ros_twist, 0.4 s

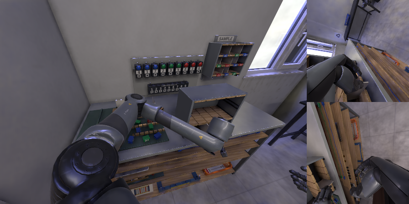R 626 -206 118, -16 98 -7, 16 -5 -99, 40, tips 17 19 124, 26 75 125, 6 75 125, -15 75 121. L 612 88 86, 29 44 -85, -83 55 0, 13, tips 17 -32 123, 25 -62 124, 6 -62 125, -13 -40 67. Base. Head 45 33. Camera 113 62 547, 60 59 -54, 70 -71 0

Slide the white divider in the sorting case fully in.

right_twist: {linear: {x: 0.000, y: 0.000, z: 0.000}, angular: {x: 0.00, y: 0.00, z: 0.00}}
right_gripper: {position: 0.040}
right_thumb: {thumb_x: 0.000, thumb_y: 0.000, thumb_z: 0.000}
right_index: {index_x: 0.000, index_y: 0.000, index_z: 0.000}
right_middle: {middle_x: 0.000, middle_y: 0.000, middle_z: 0.000}
right_ring: {ring_x: 0.000, ring_y: 0.000, ring_z: 0.000}
left_twist: {linear: {x: -0.014, y: 0.003, z: -0.026}, angular: {x: 1.12, y: -0.37, z: -0.17}}
left_gripper: {position: 0.013}
left_thumb: {thumb_x: 0.000, thumb_y: 0.000, thumb_z: 0.000}
left_index: {index_x: 0.000, index_y: 0.000, index_z: 0.000}
left_middle: {middle_x: 0.000, middle_y: 0.000, middle_z: 0.000}
left_ring: {ring_x: 0.000, ring_y: 0.000, ring_z: 0.000}
cmd_vel: {linear: {x: 0.000, y: 0.000}, angular: {z: 0.000}}
head: {pan: 0.00, tilt: 0.00}
